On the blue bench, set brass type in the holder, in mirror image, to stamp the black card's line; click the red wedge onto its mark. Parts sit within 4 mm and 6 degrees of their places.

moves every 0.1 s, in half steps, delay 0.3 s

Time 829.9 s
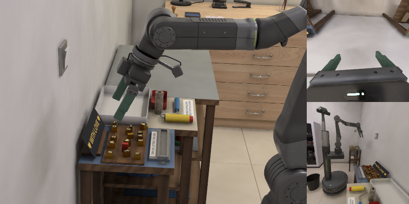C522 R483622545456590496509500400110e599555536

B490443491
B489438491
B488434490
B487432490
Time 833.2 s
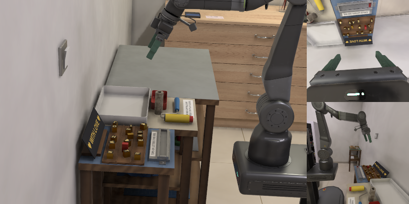C522 R502632681456590502497500400110e616564657

R500540500e500542500
R500542500e500542500
R501542498e500542500
R501540498e500542500
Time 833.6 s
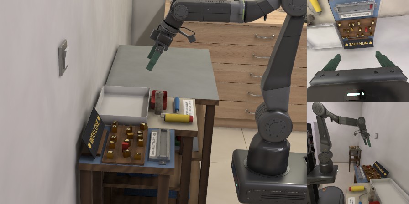C522 R502642681456590502497500400110e616574657

R500540500e500542500
R502542501e500542500
R502542501e500542500
R500542500e500542500
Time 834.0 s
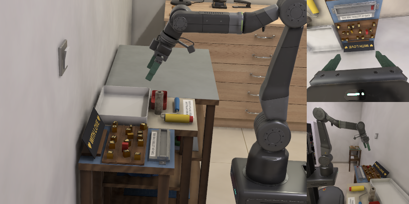C522 R502651681456590502497500400110e616583657

R500542500e500542500
R501540498e500542500
R501538498e500542500
R500540500e500542500
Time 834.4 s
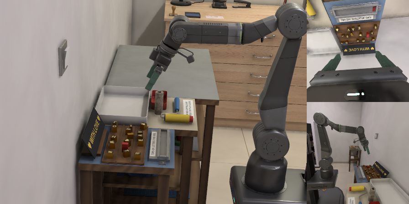C522 R502660681456590502497500400110e616592657

R500540500e500542500
R500542500e500542500
R500542500e500542500
R502542501e500542500
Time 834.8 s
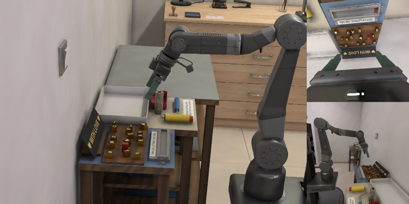C522 R502669681456590502497500400110e616601657

R502540501e502542501
R501534498e502542501
R501524498e502538501
R500514500e502522501
